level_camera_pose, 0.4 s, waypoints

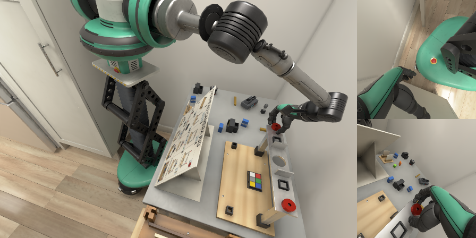R 396 470 425, 1 100 0, -4 0 100, 35, tips 15 22 124, 24 72 125, 6 72 125, -10 40 66, -22 39 59. L -384 967 971, -46 76 -46, -65 -64 -41, 96, tips 15 12 123, 21 -106 124, 4 -106 125, -13 -107 122, -28 -104 102. Base. Camera 1484, 2 72 70, 100 -3 0
R599617356501600500496500600035t500500500i500500500m500500500r500500500l500500500 L404742493454576454435436459096t500500500i500500500m500500500r500500500l500500500 B500500500

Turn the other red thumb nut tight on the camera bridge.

R600617356500600500458500591019t500509500i500491500m500498499r500500499
